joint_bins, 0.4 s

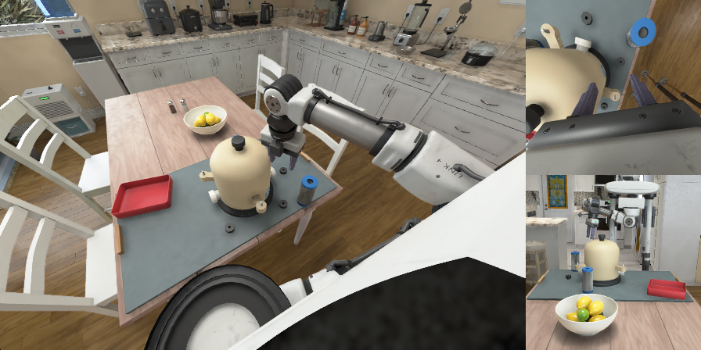R joints 102 105 -75 122 102 -93 -100, 561 -267 267, 8 -13 -99, -85 -52 0, 59. Torso joints 626. Base. Head -27 49. Camera 239 -35 654, 58 -30 -75, -45 -89 0

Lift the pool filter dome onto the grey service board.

95 149 135 94 158 113 193 151 128 128 128 128 128 128
